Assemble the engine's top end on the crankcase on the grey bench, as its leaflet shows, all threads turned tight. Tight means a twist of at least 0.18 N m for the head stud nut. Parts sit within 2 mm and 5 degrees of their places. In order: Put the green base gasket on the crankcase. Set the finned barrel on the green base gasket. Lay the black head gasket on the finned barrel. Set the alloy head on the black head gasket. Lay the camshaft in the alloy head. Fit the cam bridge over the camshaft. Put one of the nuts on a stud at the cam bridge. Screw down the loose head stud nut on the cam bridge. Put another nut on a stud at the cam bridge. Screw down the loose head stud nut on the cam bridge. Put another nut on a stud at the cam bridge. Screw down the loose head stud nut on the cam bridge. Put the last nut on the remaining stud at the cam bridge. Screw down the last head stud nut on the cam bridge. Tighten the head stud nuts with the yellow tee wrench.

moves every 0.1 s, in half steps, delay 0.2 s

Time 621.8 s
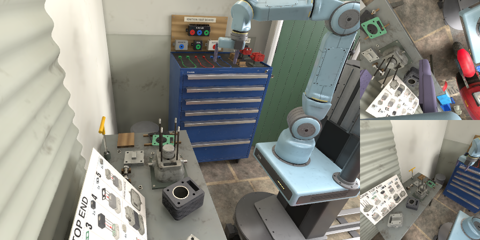C531 R563563478497600508600503491072e640513446

hold
R500496500
R500486500e500486500
R500472500e500470500
R500460500e500460500
R500452500e500458500
R500450500e500460500
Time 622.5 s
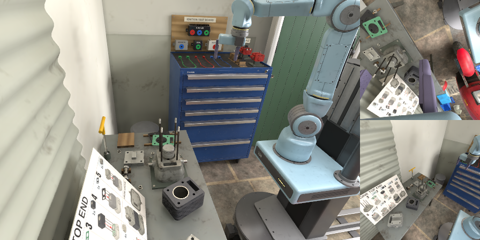C531 R563557478497600509600503491072e640507446

R500456500e500460500
R500460500e500460500
R500460500e500458500
R500460500e500458500
R500458500e500458500
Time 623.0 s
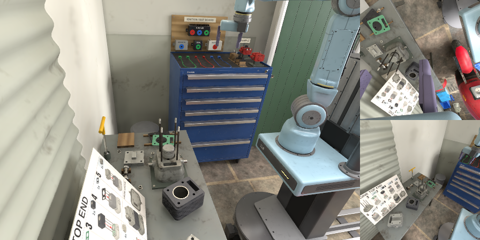C531 R563545478497600508600503491072e640498446

R500460500e500458500
R500462500e500460500
R500460500e500460500
R500462500e500460500
R500466500e500460500
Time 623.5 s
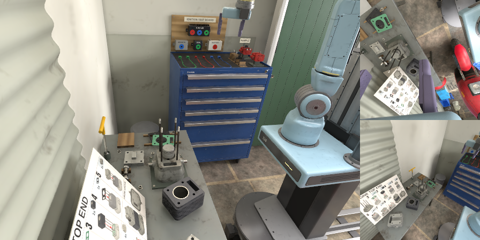C531 R563533478497600508600503491072e640485446

R500474500e500462500
R500488500e500478500
hold
hold
hold
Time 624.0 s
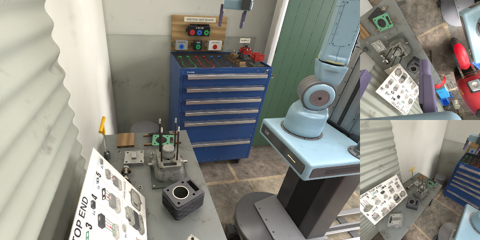C531 R563528478497600508600503491072e640477446

hold
R490522501500500500460
R478548501500498500460
R468570502498498500460
R461584503498498500460
R459592505498496500469
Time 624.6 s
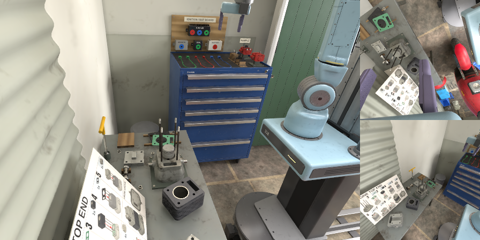C531 R559535478497600508600503492052e635477447

R457596503
R459594503500498500500
R457594503498496500500
R455596503
R457596503498498502500
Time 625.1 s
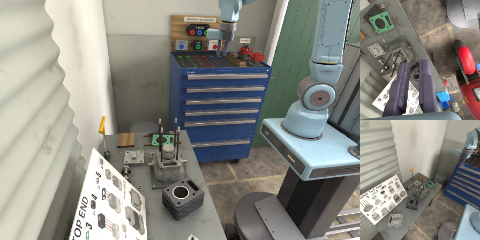C531 R549558479498600507600502494014e622479450

R459594503500496502500
R459592503500496500500
R457594503498496500500
R457594503
R457596503498498500500
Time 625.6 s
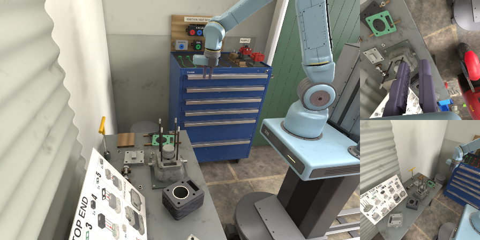C531 R537584480498600506600502497014e600486456

R457594503498496500500
R457594505
R457596503498498502500
R455594503498496502500
R457594505
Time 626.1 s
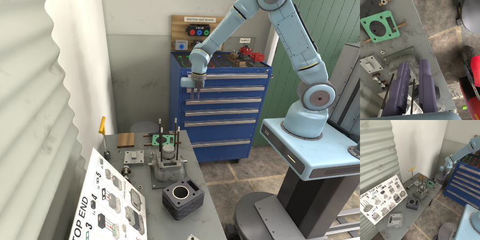C531 R525611481499600504600501500014e578500462

R459594503500498500500
R458594501498496500500
R457596503
R457592505
R460588501500498502500
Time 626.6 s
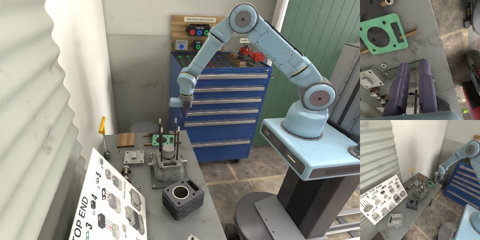C531 R512640482499600502600501504014e557526469

R464584502498496500500
R475568503
R488550503e480546496
R494524499e491520493
hold
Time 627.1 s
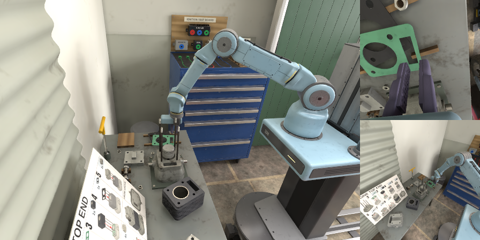C531 R503661483500600501600500506014e549543471

hold
hold
R508516497
R513530496500502498500
R508532497
